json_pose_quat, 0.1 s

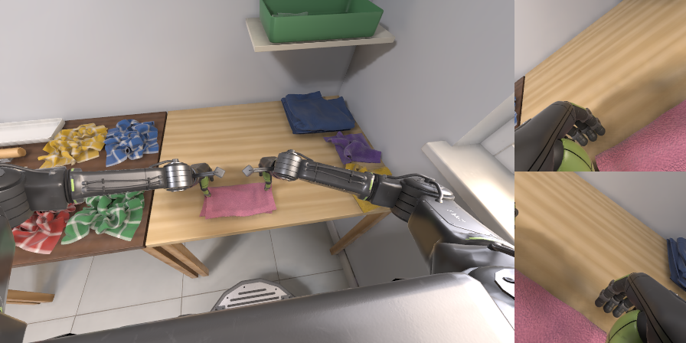R 491 -93 818, -5 11 -99, 100 5 -5, 50, tips 15 14 125, 21 80 126, 4 80 125, -12 80 121, -28 82 109. L 495 108 817, -7 -10 -99, -100 6 6, 51, tips 15 -14 125, 21 -80 125, 4 -80 125, -12 -80 121, -27 -82 110. Base. Head -8 54. Camera 96 -10 1431, 58 -8 -81, -14 -99 0
{"right": {"position": [0.491, -0.093, 0.818], "rotation": [0.056, -0.688, -0.724, -0.020], "gripper": 0.050, "thumb": [0.015, 0.014, 0.125], "index": [0.021, 0.080, 0.126], "middle": [0.004, 0.080, 0.125], "ring": [-0.012, 0.080, 0.121], "little": [-0.028, 0.082, 0.109]}, "left": {"position": [0.495, 0.108, 0.817], "rotation": [0.060, 0.684, -0.727, 0.015], "gripper": 0.051, "thumb": [0.015, -0.014, 0.125], "index": [0.021, -0.080, 0.125], "middle": [0.004, -0.080, 0.125], "ring": [-0.012, -0.080, 0.121], "little": [-0.027, -0.082, 0.110]}, "base": [0.000, 0.000, 0.000], "head": [-0.140, 0.943]}

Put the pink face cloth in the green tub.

{"right": {"position": [0.492, -0.093, 0.819], "gripper": 0.051, "index": [0.021, 0.079, 0.126], "ring": [-0.012, 0.079, 0.121], "little": [-0.027, 0.082, 0.109]}, "left": {"ring": [-0.013, -0.080, 0.121], "little": [-0.027, -0.082, 0.109]}}
